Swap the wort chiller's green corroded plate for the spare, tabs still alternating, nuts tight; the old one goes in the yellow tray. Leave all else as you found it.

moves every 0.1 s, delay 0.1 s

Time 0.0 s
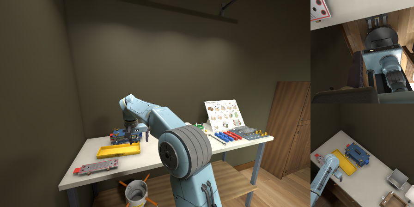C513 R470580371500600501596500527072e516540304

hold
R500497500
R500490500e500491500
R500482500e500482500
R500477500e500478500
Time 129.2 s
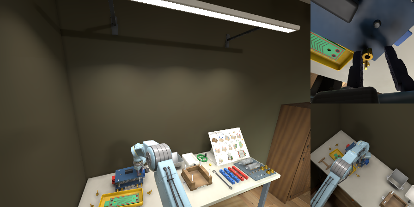C513 R469673413500600500549500587039e504582349

hold
R497500503
R490500508
R490500515
R500500521
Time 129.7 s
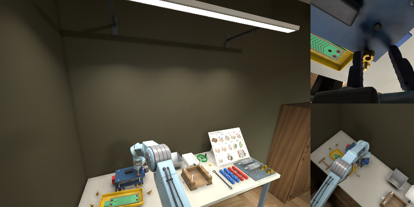C513 R467673414500600500549500587038e502584350

R512500516
R519500505
R520500495
R519500488
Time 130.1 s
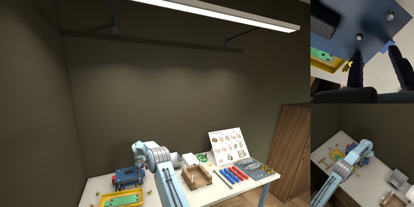C513 R471673420500600500549500587038e504588353

R512500483
R499500479
R486500483
R480500492
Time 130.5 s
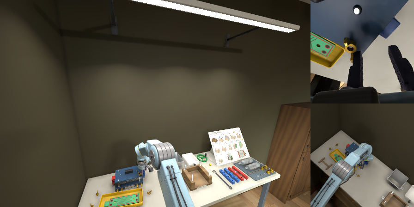C513 R475673413500600500549500587038e507581350

R479500503
R477500513
R487501518
R502500521
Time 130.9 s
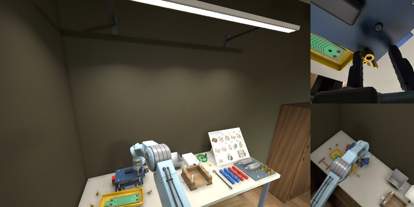C513 R467673414500600500548500587038e502584350

R513500516
R520500507
R521500496
R519500488
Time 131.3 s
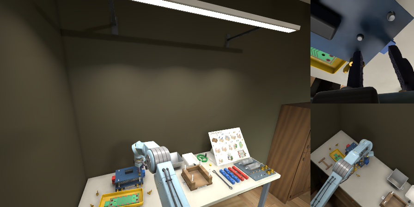C513 R471673419500600500548500587038e504588353

R512500483
R500500479
R487500483
R480500492
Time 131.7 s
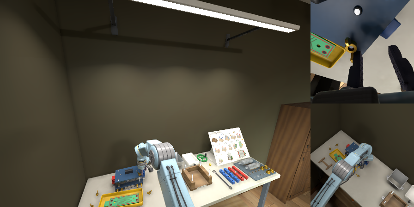C513 R475673413500600500549500587038e507581350

R478501503
R480501512
R487501518
R500501521
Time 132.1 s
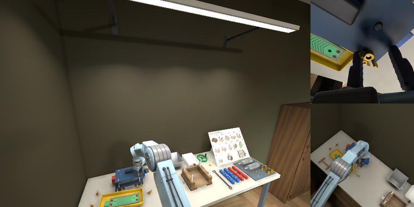C513 R467673414500600500549500587038e502584350

R512500517
R520500508
R522500497
R520500488
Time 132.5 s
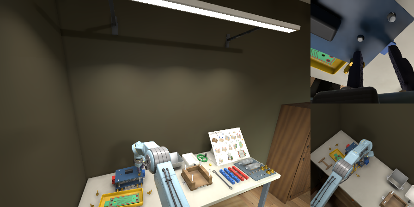C513 R471673420500600500548500587038e504588353

R512500482
R499500479
R487500483
R480500492
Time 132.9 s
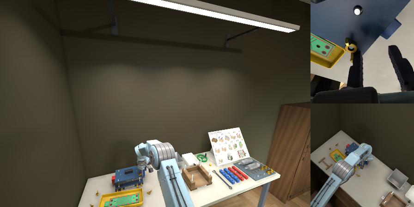C513 R475673413500600501549500587038e507581350

R478500504
R480501512
R488500518
R501500521
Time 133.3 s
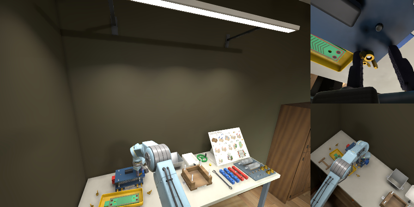C513 R467674414500600500549500587038e502584350

R512500516
R520501508
R522501497
R520500488
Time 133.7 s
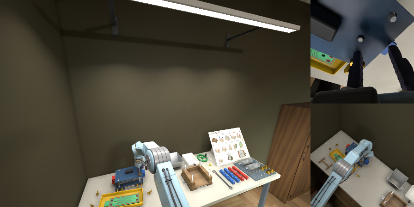C513 R470674420500600500548500587038e504588353

R512500482
R499500479
R487500484
R479500494
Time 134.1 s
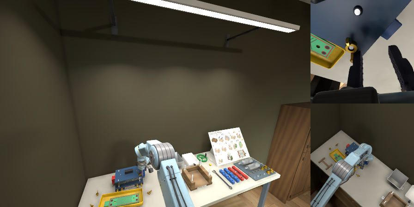C513 R475674413500600501549500587038e507581350

R480500501
R485500504
hold
hold
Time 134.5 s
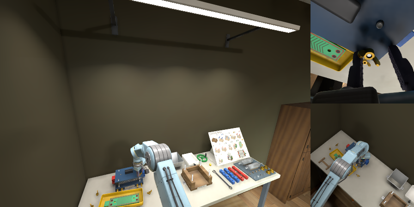C513 R468674412500600500549500587038e503583349

hold
hold
R500490501
R499481500
R492480498501503500500
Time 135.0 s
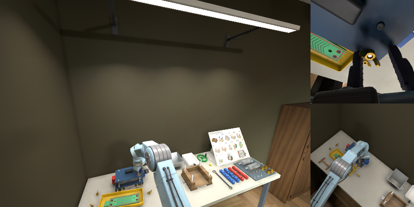C513 R468672412500600500548500587038e503582349

R481487495501505501486
R466494491502508501500
R454497488503512502500
R446498486504514502500
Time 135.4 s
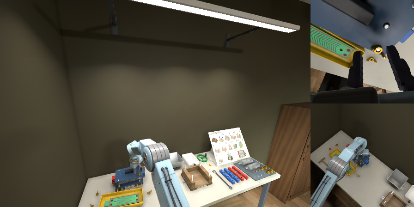C513 R460666410499600502555499584031e499580346

R448499486504514502500
R447502486504514503500
R446505485504513503500
R448510486503513503500
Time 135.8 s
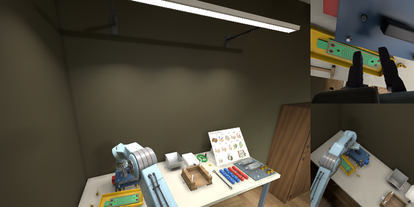C513 R437666404496600508571497570024e485583340

R449514487503513503500
R451521487503513503500
R453526488503512504500
R456530489503511504500
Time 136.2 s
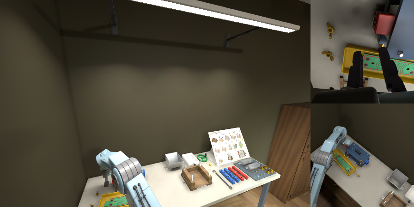C513 R415672398494599513583497555024e471594335

R460532490503510503500
R470529492502507502500
R481522495501505502500
R492512499
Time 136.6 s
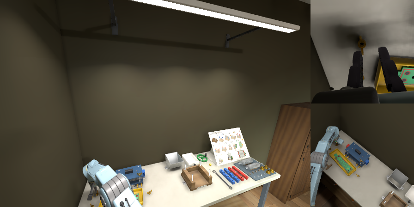C513 R399685394492598518591499543024e460610332

hold
hold
hold
hold
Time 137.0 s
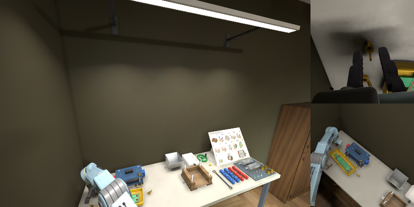C513 R396688393492598518591500540024e459614332

R501505499500496500500
R501511499500493500500
R501514499500491500500
R501512500500492500496
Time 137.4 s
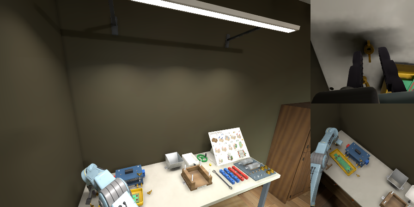C513 R397690393491598518589500545024e459614332

R502507501500495500500
R503503501
hold
hold
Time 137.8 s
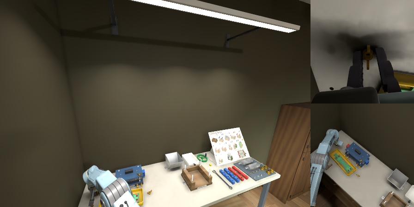C513 R397694393489598517585500552020e460615333

hold
R500500501500500500480
hold
R500500500
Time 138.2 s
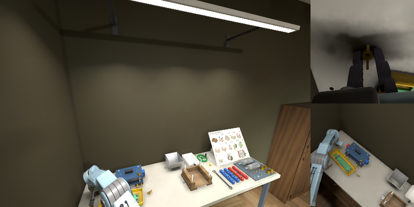C513 R398694394489598517585500552016e460615333

hold
hold
hold
hold
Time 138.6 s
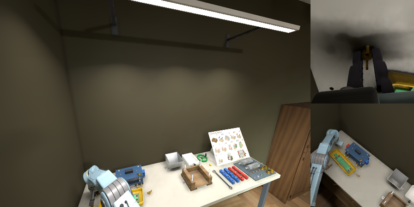C513 R398694393489598517585500552015e460615333

hold
R502491502
R506482506
R514474514
R521472522500499500500
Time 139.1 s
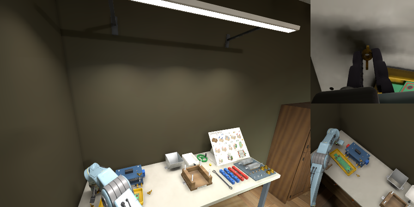C513 R399689395489598517585500552015e461613334

R526471526
R527471528500499500500
R528474528500499500500
R529478530500498500500
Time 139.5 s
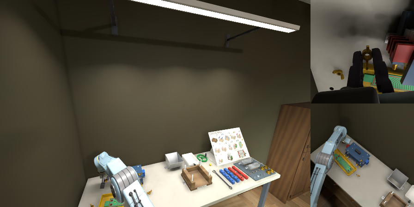C513 R410676407489598517585500553015e468605339

R531481532
R530487531500499500500
R524492525500499500500
R517495518
